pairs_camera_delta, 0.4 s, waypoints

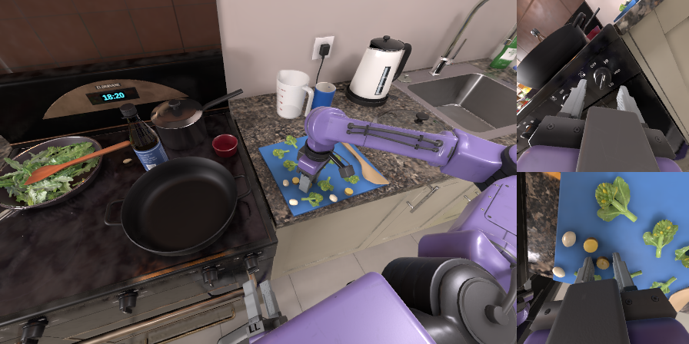R 147 32 643, -1 65 76, 65 -58 49, 35. L -2 284 542, -28 -73 62, 62 36 70, 56. Base. Head -26 50. Camera 1445, 0 -64 -77

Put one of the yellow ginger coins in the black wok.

R: position x=+0 y=+0 z=-1 rotation rx=+0.0 ry=-0.3 rz=-0.3 grip=-5 | L: position x=+0 y=-1 z=+0 rotation rx=+0.1 ry=-0.1 rz=+0.1 | base forward=+0 left=+0 turn_left=+0.0 | head pan=+0.1 tilt=+0.0
